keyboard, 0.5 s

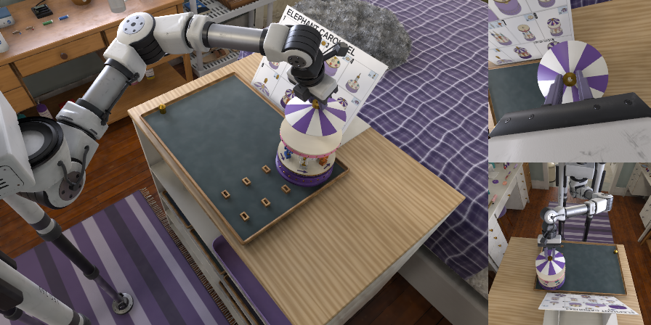R 186 598 666, 33 90 29, 66 0 -75, 25. Base. Camera 858, 0 79 62, 100 0 0

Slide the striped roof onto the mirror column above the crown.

> f18 x25
